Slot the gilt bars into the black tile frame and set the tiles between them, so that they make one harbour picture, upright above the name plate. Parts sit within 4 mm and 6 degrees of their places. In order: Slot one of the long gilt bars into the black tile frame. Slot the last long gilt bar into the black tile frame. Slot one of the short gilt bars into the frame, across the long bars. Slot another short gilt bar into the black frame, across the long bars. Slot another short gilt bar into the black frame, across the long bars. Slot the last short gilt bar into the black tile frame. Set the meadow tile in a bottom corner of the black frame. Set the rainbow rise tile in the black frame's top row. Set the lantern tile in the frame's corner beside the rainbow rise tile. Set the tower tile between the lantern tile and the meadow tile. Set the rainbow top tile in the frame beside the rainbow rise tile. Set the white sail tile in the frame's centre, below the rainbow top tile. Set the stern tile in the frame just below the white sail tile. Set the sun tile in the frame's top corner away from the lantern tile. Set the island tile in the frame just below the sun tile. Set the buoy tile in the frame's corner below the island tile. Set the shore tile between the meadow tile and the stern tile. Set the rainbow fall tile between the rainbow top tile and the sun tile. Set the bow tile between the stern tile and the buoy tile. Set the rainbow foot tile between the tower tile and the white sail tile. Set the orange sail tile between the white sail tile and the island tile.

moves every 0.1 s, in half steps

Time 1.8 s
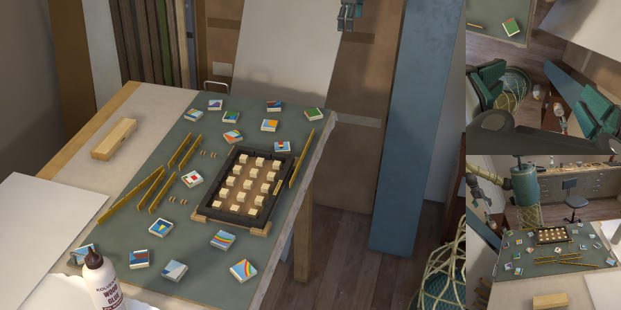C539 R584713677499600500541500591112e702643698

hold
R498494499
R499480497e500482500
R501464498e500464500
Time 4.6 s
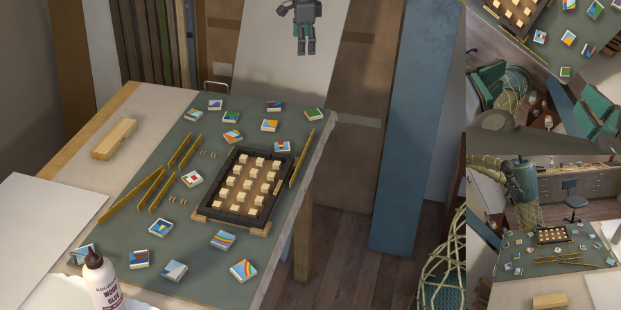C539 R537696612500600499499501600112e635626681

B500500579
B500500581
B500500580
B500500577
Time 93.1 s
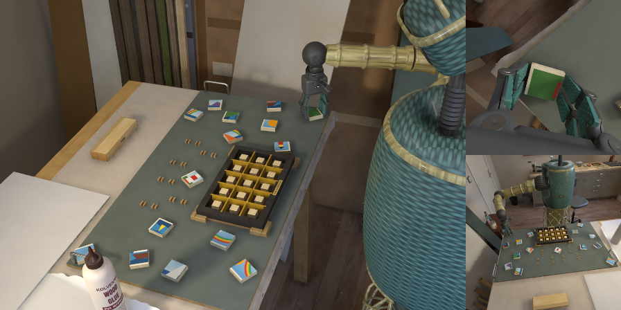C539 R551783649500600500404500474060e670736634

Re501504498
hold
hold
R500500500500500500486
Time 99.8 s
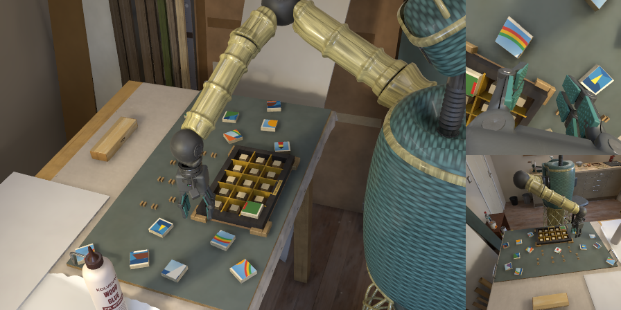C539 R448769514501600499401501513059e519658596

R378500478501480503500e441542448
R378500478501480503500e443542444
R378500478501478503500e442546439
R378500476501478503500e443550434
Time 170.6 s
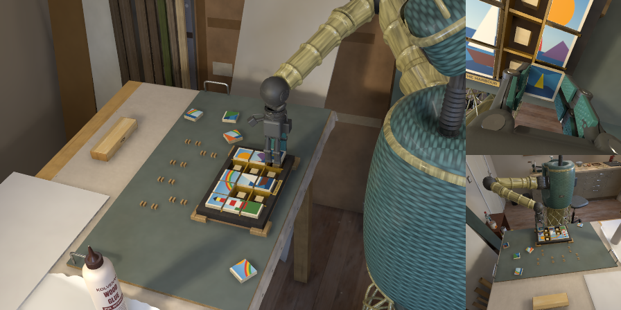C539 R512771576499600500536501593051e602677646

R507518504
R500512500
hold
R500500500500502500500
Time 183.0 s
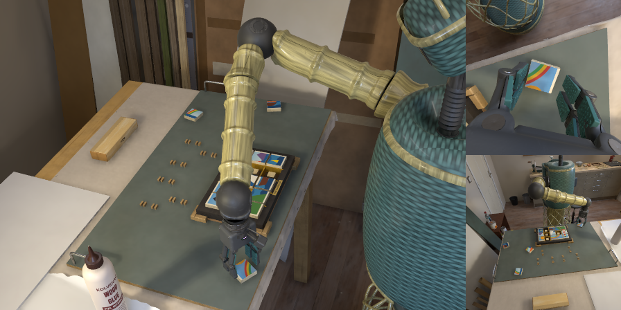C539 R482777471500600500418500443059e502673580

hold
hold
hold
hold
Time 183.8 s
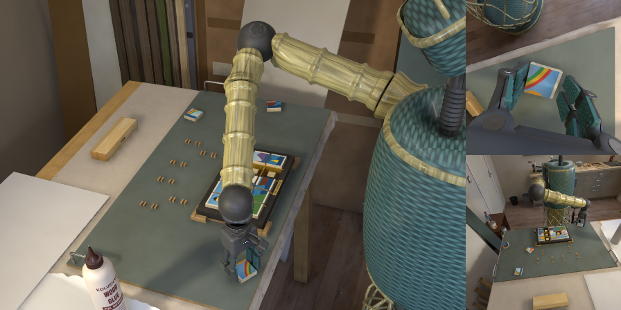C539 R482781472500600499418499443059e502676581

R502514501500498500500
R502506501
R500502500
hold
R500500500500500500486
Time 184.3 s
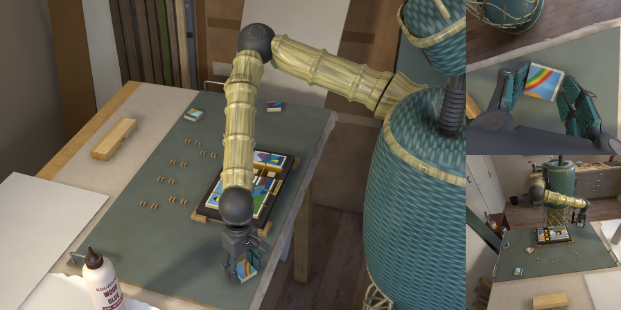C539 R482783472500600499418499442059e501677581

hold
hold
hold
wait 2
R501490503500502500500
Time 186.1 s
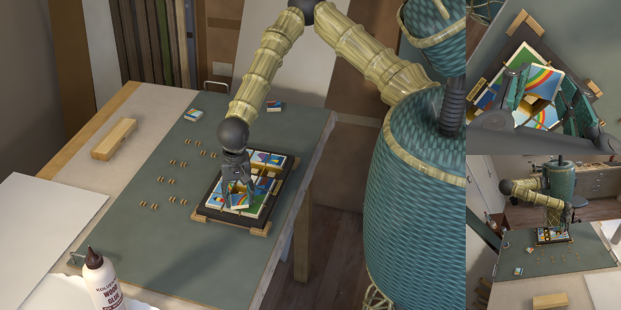C539 R481770529500600499400500494051e543670624

R496498624500536500500e590510556
R498500625502536501500e589512550
R497500622503534499500e583514544
R497500608503530499500e569512533
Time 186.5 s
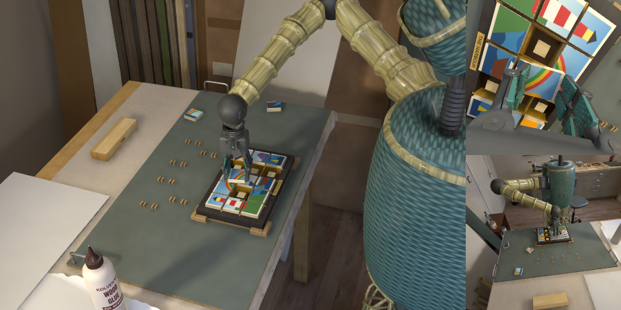C539 R480769557500600499402500522051e563673636

R496500590502526501500e556512524
R497504567502520501500
R499508542503512499500
R499514521501506498500
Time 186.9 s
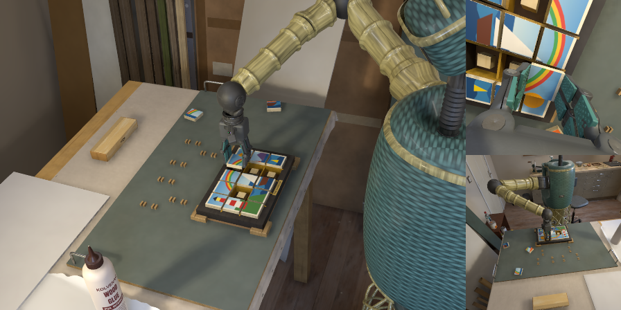C539 R480771573499600499407500537051e572676640

R498516503
R499512497
R501504498502500501500
hold
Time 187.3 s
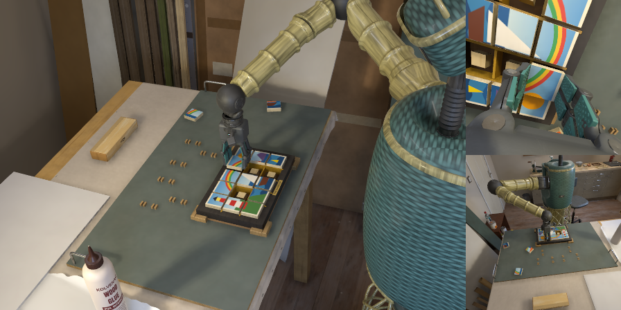C539 R480773574500600500407500538051e572676640

hold
hold
R498502499
R498506499
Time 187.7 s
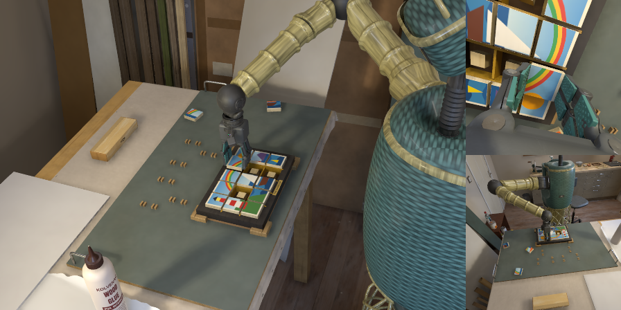C539 R480774574500600500407500538051e572676640

R500510500
R500510500
R501508498
R499506497
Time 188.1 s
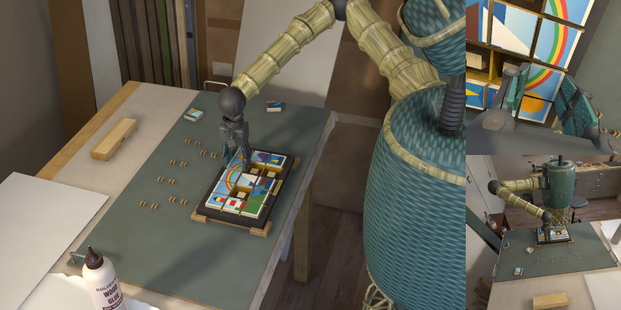C539 R480776574500600500407500538051e571677640

R498504499
R500502500500500500510
R501500498500500500504
hold
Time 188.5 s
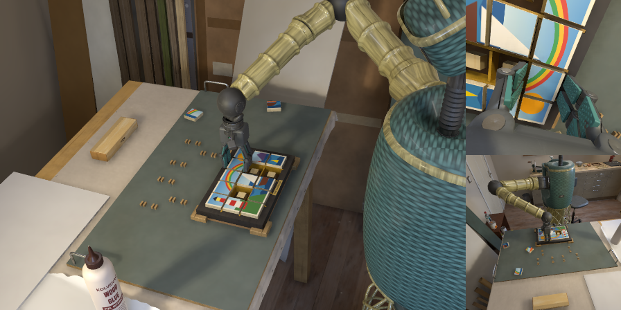C539 R480776574500600500407500537057e571677640

hold
hold
R500500500
hold
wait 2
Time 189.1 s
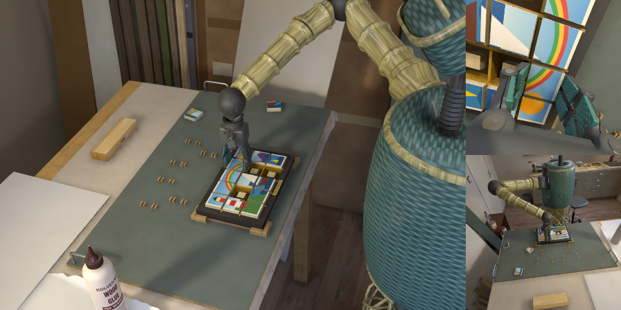C539 R479776574500600500407500537055e571677640

R500488500
R503478507500502500500e516500505
R510476521500508500500
R519482541500516500504
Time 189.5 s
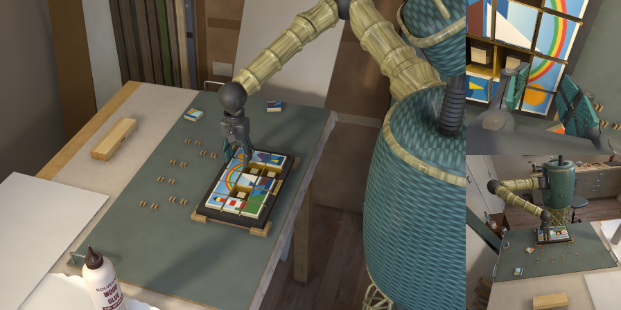C539 R481772577500600500409500542055e574677641

R526490567500526500500
R533496586500534500500e580516523
R540498600500538500500e594524525
R545500610500542500500e594528520
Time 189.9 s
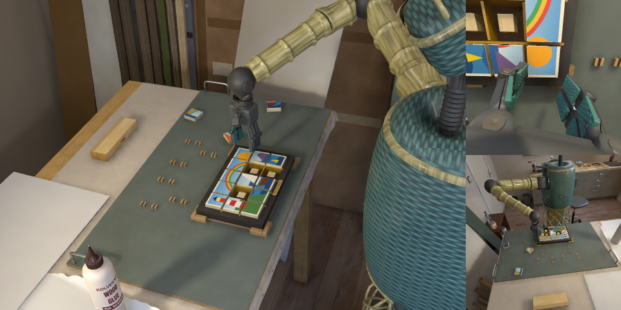C539 R489771598499600499423500564059e591680646

R544500612501544498500e592526517
R545500610501542498500e583528511
R544500612503542499500e583528508
R546498613503544499500e578528505
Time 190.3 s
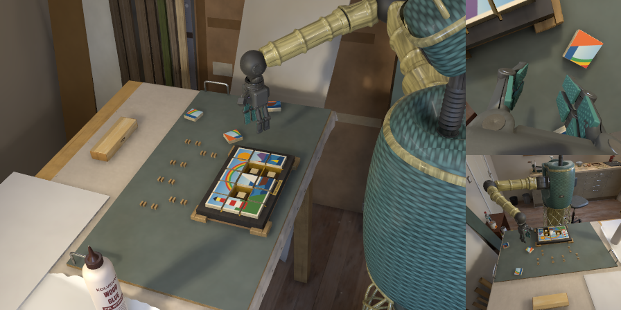C539 R499772623499600500448500586059e611686649

R544498612500544500500
R544500612501544498500
R542500611503544499500
R541498610503542499500
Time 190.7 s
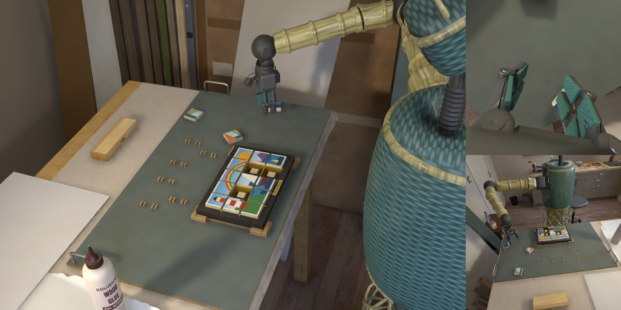C539 R509772648499600499480500598059e626692649

R538500599501538498500
R532502583501532498500e530522498
R521512559503522499500e517520499
R515522539503516499500e507510500
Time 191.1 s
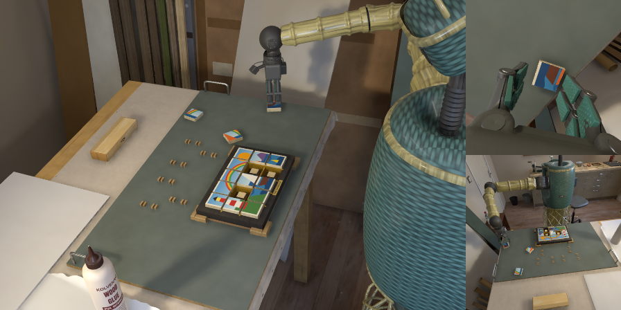C539 R515774665499600499501501600059e633696648

R506522516
R501518503
R498510496
hold
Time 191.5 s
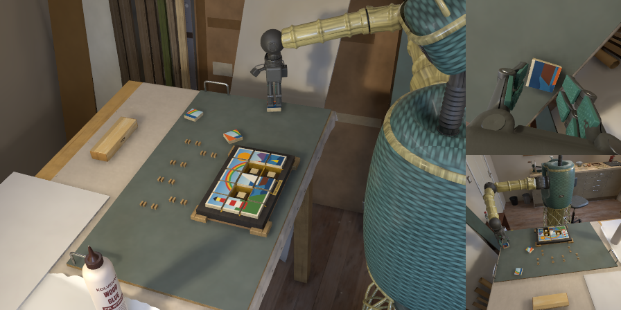C539 R516778667500600500503500600059e633697648

hold
hold
hold
hold
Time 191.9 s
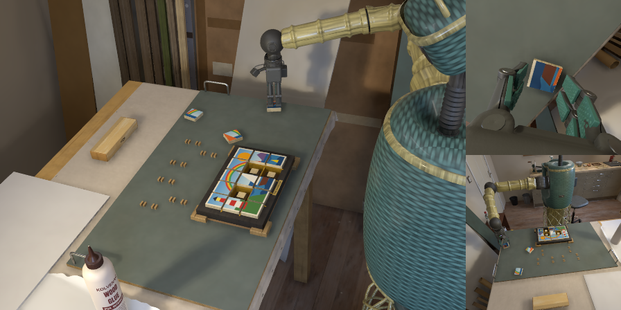C539 R516777666500600500503500600059e633697648

R500510500
R497522501
R496524500
R497520498
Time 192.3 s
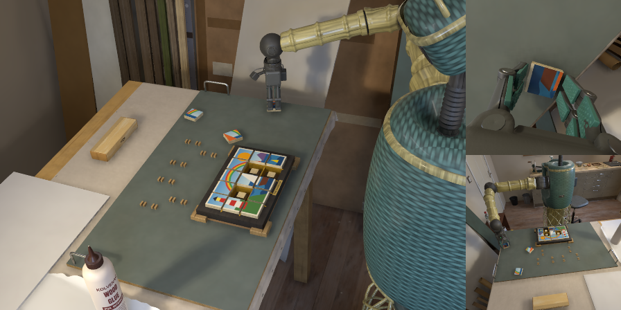C539 R515782667500600500503500600059e631697649

R498512496
hold
R499500497
R499500497500500500486
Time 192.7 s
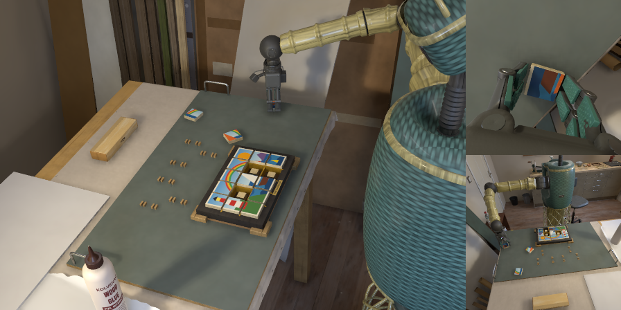C539 R515783666500600500503500600059e631697649

hold
R500498500
hold
hold
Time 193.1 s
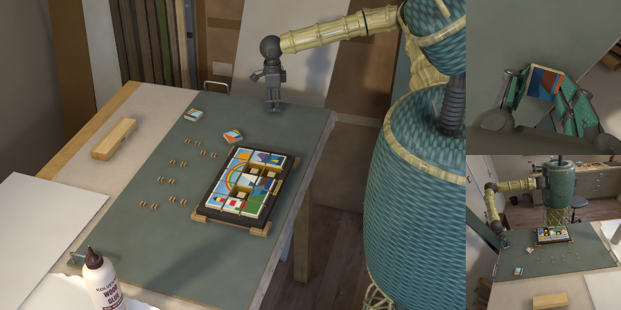C539 R515783666500600500503500600051e631697649

hold
R499488494
R500474488500498500500
R497454472500490500500
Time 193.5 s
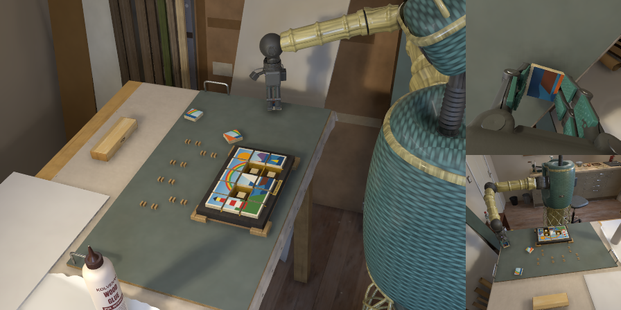C539 R515779665500600500502500600051e631696649

R497442450500482500500
R493448422500474500500
R490464398500468500500
R488480383501462498500
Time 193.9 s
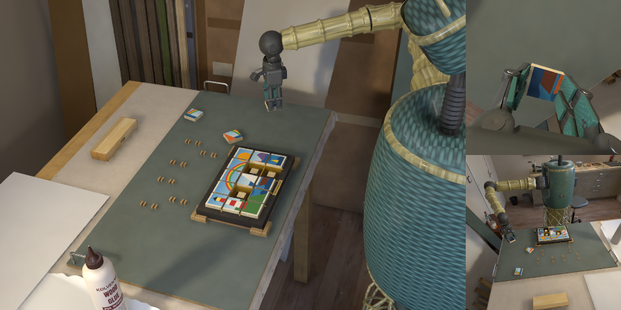C539 R514770647499600501480499598051e633695648

R486492374499458497500
R487498370498456499500e472492503
R490500372497456501500
R492502373497456501500
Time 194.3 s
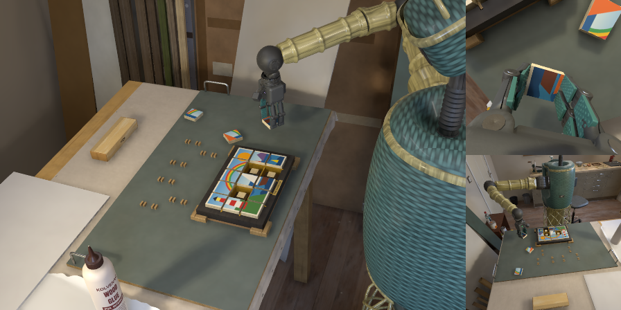C539 R511769619499600501449499586051e627692649

R489500374498458499500
R487500370498458499500
R487500370498456499500e427468498
R488500371498456499500e415472495
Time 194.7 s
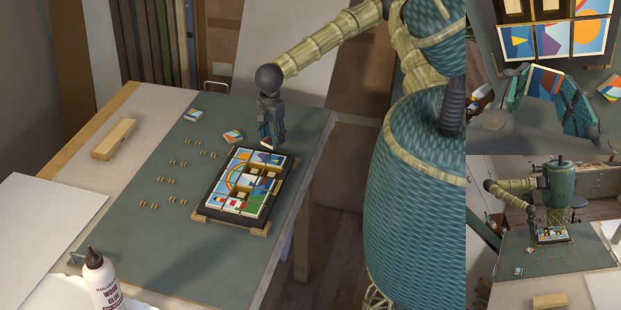C539 R509769591500600501424499565051e612684648

R490500376498458499500e410470492
R487500387497462501500e413468487
R490502401497466501500e420474484
R493504426497474501500e438482486
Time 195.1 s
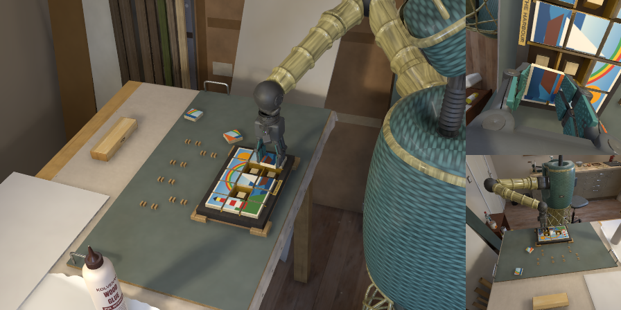C539 R507769569500600501410499544051e593678646

R495510452498484499500e453494491
R496516476498492499500
R498518492
R501512498
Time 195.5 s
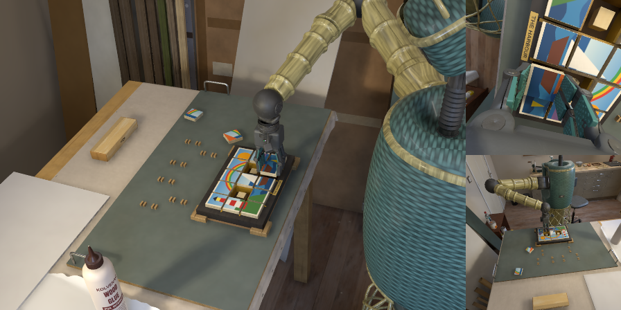C539 R506773563500600500407500537051e586677644

hold
hold
hold
R498500499
R499504497
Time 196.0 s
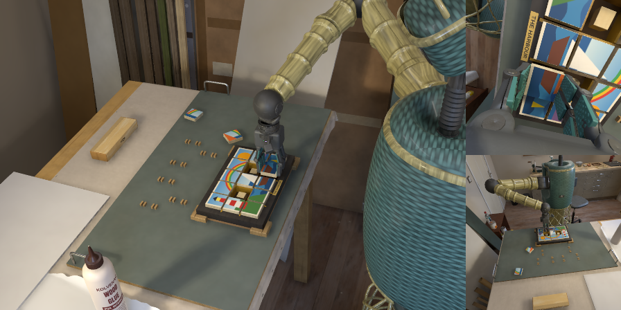C539 R506773563500600500407500537051e586678644

R499508497
R499510497
R500508500
R500508500
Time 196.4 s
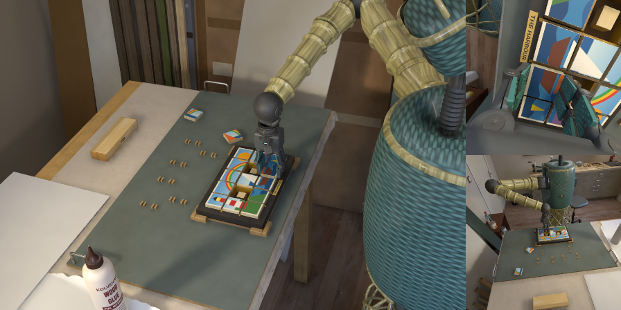C539 R506775563500600500407500537051e585678644

R500508500
hold
R499502497502500501510
R499500497502500501504
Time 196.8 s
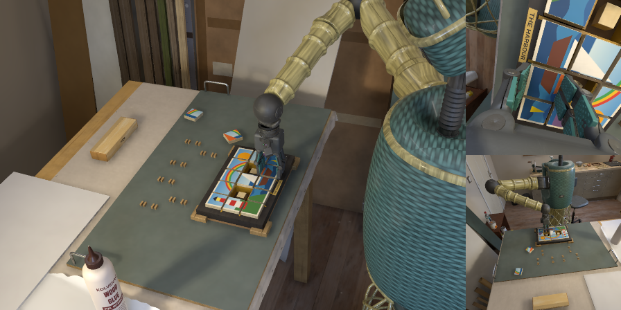C539 R506776563500600500407500537052e585678644

hold
hold
hold
hold
R499488502500502500500
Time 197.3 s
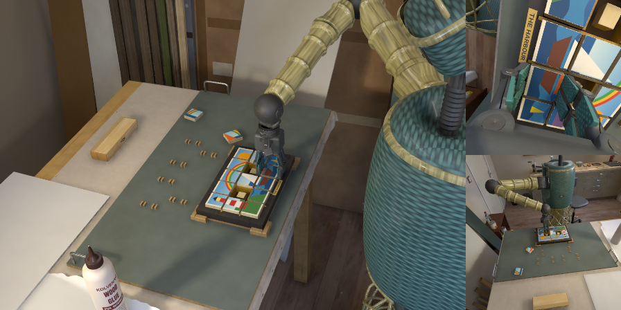C539 R506776563500600501407500537055e584678644

R496478507500504500500
R484478521500512500500
R472482539500522500504e517502504
R457490563500532500500e518506505
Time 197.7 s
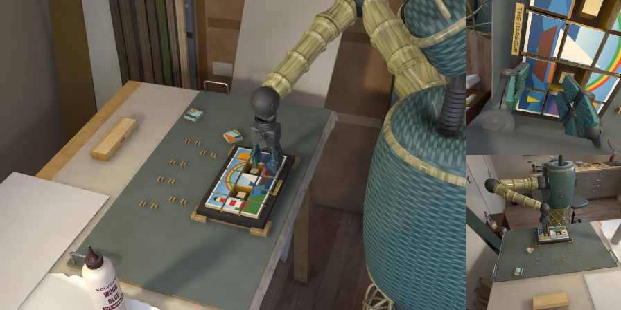C539 R503772567500600500411500546059e587677644

R445498581500542500500e511510505
R435500593500550500500e505508503
R429500599500554500500e497504501
R428500604502554501500e489502498
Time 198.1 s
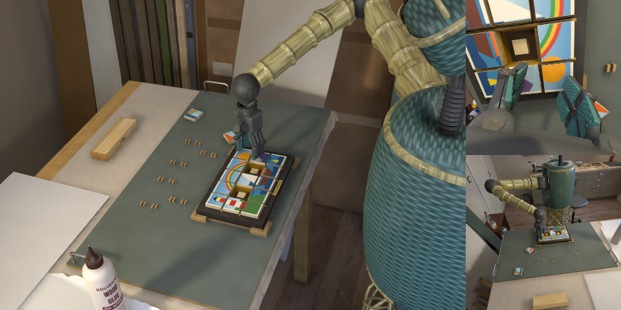C539 R491772585500600499429501571059e588679645

R427498605502556501500e485498497
R428500604502556501500e474502495
R428500604502554501500e468502494
R425500604502554501500e460502491
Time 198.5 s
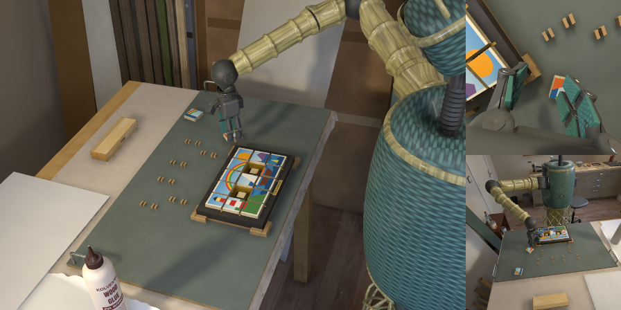C539 R473772611500600499470501595059e583679644

R425498604503556502500e459504490
R428500604503556502500e451506487
R428500604502556501500e443506485
R425498604502556501500e437506480
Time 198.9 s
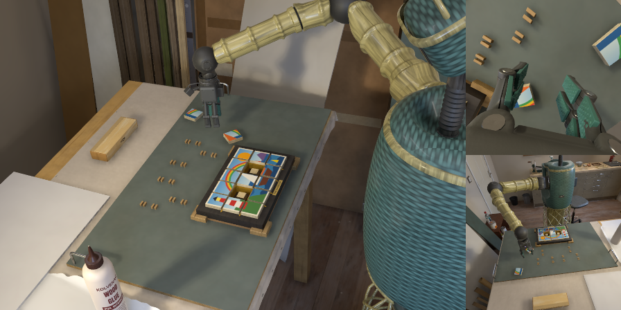C539 R457772634500600499512501599059e572681641

R428500601503554502500e433510478
R434500591504548500500e434516476
R444502578502542501500e440520478
R457512558502532501500e451520480
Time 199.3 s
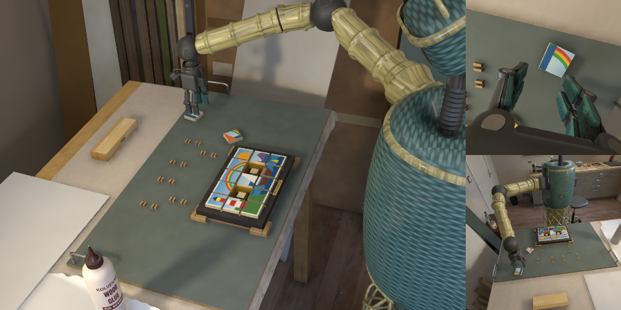C539 R443772655500600499547501588059e558684636

R472522536503522502500e465520487
R485526516
R495522504502502501500
hold
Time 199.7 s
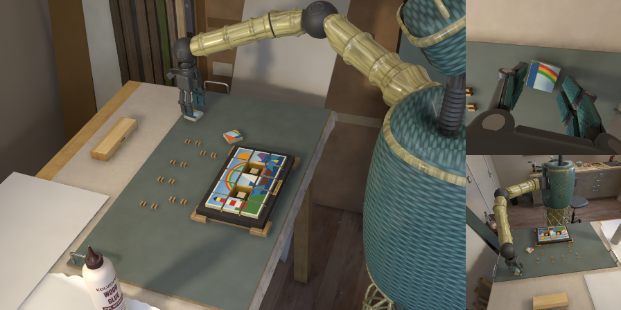C539 R439777660499600499556501583059e553688634

R501502498
hold
hold
R499508497
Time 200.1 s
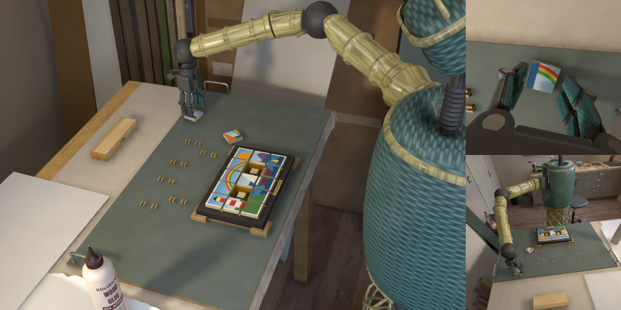C539 R439777660499600500556501583059e553688634

R498518496
R497520498
R497516498
R499510497
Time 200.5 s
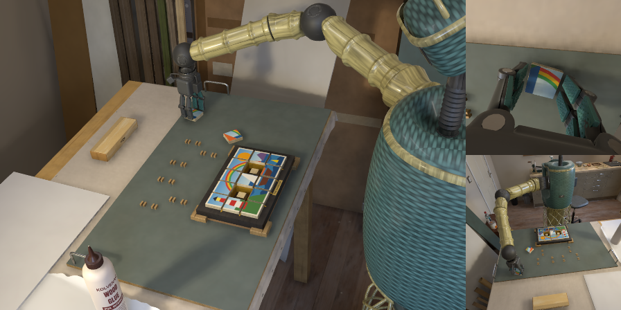C539 R439781660499600500556501583059e551690634

R501506498
hold
hold
R500498500501500498486
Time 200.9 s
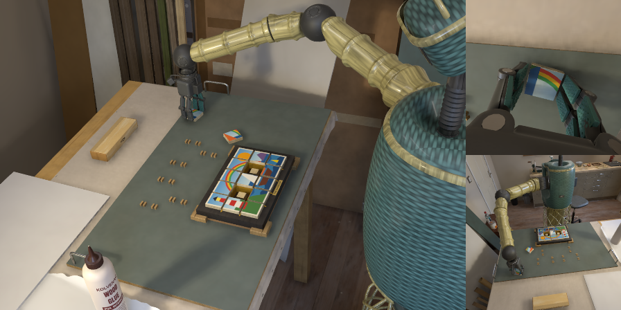C539 R439782660499600500556501583059e551690634

hold
R499498497
hold
hold
hold
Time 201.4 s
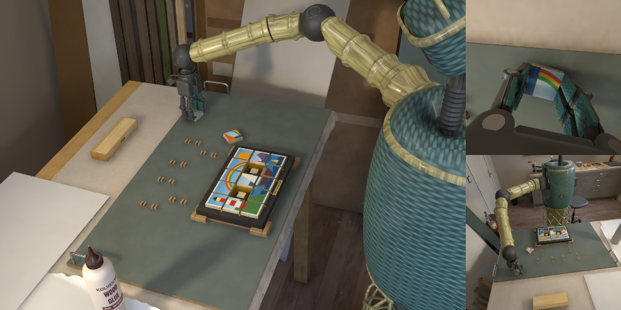C539 R439782660500600500556500583051e551690634

R500486496500498500500
R503472488500496500500
R511452469500488500500e528476509
R520438446500478500500
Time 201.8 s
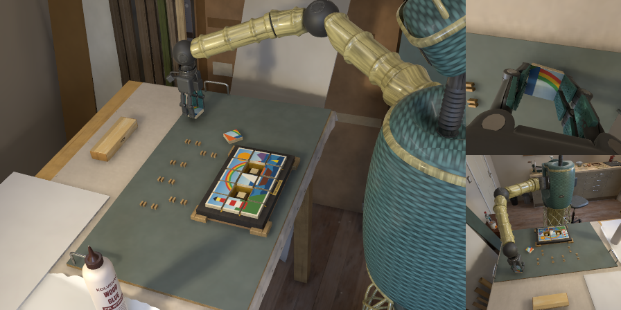C539 R440775656499600500550500587051e554687635

R529446419500466500500
R537466395500456500500
R541486381498450499500e543478514
R546494375498446499500e536492514
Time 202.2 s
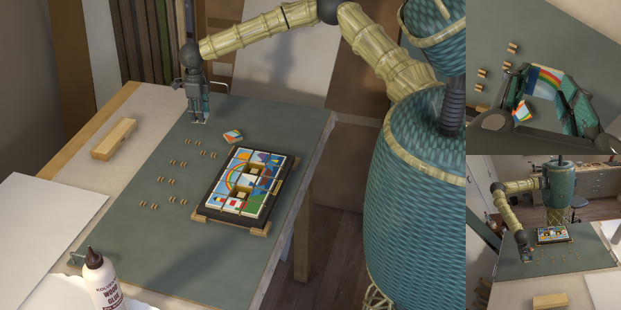C539 R449769632499600501518499598051e564679638

R547500373498444499500e530492510
R547500373498446499500e517488504
R546500370499446497500e511492502
R544500369499446497500
